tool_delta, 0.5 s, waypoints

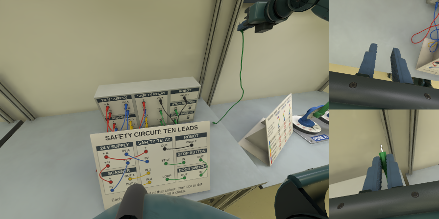R 305 53 562, -11 41 90, 99 0 12, 10. L -478 217 131, -9 90 43, 98 0 20, 25. Base. Head -12 40. Camera 583, 0 64 77, 100 0 0

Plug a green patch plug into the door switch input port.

R318496490507463495490 L500500500 B500500500
